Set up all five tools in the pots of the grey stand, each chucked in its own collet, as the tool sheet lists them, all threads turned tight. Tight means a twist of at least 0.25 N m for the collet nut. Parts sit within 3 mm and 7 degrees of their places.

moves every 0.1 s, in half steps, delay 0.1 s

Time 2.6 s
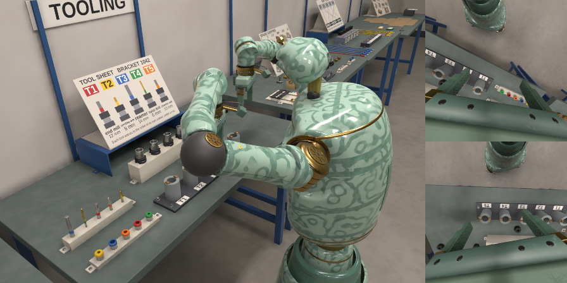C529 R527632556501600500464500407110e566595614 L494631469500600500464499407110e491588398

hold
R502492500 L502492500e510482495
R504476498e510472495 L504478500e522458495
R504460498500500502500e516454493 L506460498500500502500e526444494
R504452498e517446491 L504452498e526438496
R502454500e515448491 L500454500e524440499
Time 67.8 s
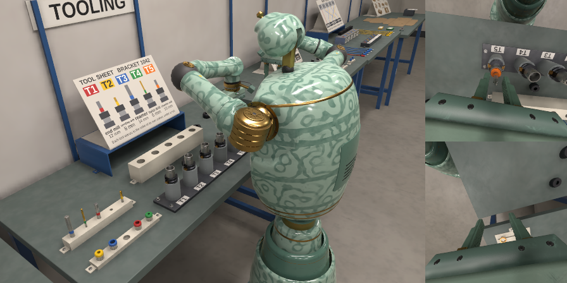C529 R567636646500600499423500564055e633605626 L515654580500600500433500426028e474587521

L500458500
L487452481
L467466448
L449482423500500500510
L441494411
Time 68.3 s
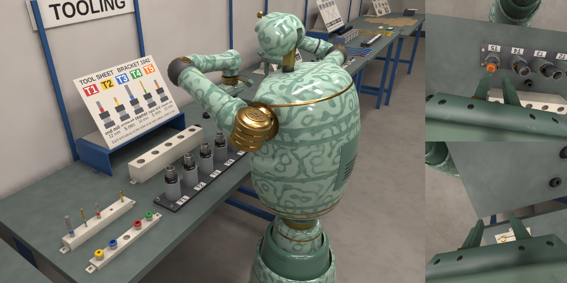C529 R567636646500600499423500564055e633605626 L510645573500600501433500426028e467580511

L438500407498498500500e435502416
L441504409e441506411
L439506409e448506407
L438506407
L438508407
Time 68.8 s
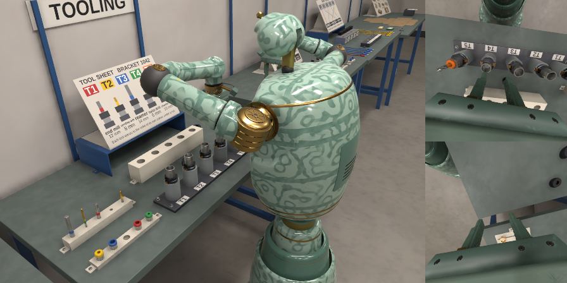C529 R567636646500600499423500564055e633605626 L493646548500600501433501425038e451582485

L438510407
L440510407
L441510409
L441512409498498500500
L439516409
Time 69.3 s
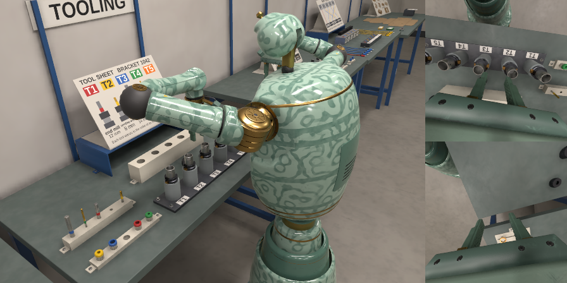C529 R567636646500600499423500564055e633605626 L478648525500600501433501425038e446586460

L439516409
L439518409498500502500
L441520409
L441522411
L439526411498498502500
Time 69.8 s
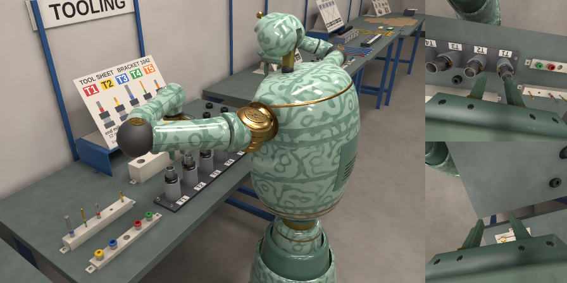C529 R567636646500600499423500564055e633605626 L461653500501600501434501425038e451596428

L439532411
L443538415
L445548419
L450560427
L458574438
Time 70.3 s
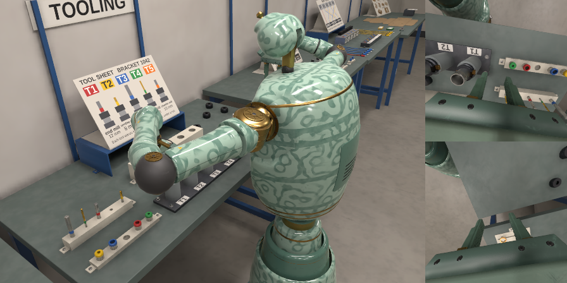C529 R567636646500600499423500564055e633605626 L445663477501600501434501424038e465607407

L471576456
L485564477
L495542490
L500518496500500502500
hold
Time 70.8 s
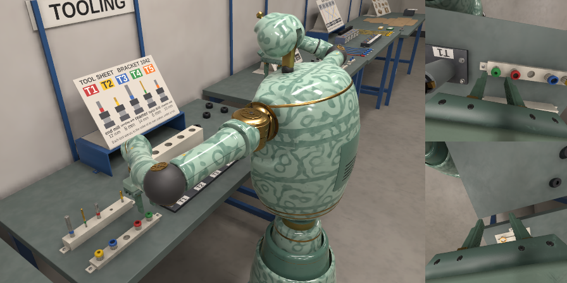C529 R567636646500600500423500564055e633605626 L439680467501600500435500424038e469610403

hold
L502514502
L504528502500500502500
L502530500
L500522500
